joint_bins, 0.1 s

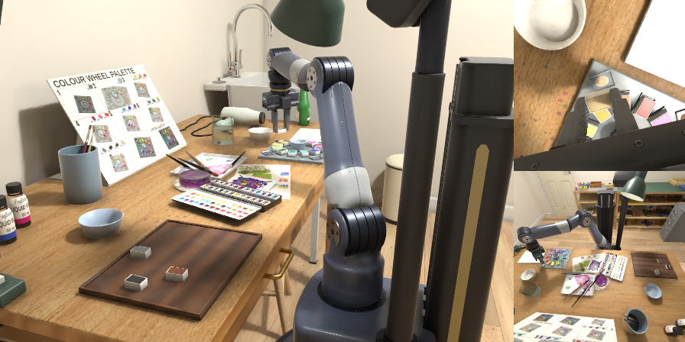R joints 52 31 51 -4 91 -5, 375 -423 66, 2 -14 -99, -73 -67 8, 29. Torso joints 128. Base. Camera -57 970 402, 33 -89 -32, -94 -35 -1

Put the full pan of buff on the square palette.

129 130 129 128 126 124 46 128 128 128 128
